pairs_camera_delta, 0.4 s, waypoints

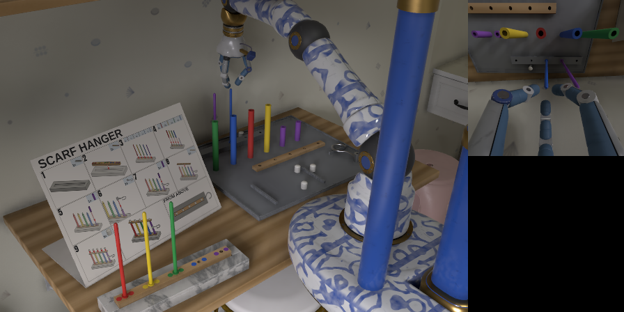R -10 -226 1615, -5 83 56, -99 2 -11, 24, tips 0 -20 146, 17 10 147, -18 9 147. Base. Camera 834, 0 -87 -49

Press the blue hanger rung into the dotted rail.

position x=-1 y=+35 z=+20 rotation rx=-2.3 ry=+0.8 rz=-1.3 grip=-9 thumb thumb_x=+0 thumb_y=+2 thumb_z=+1 index index_x=-2 index_y=-1 index_z=+0 middle middle_x=+3 middle_y=-1 middle_z=+0 | base forward=+0 left=+0 turn_left=+0.0
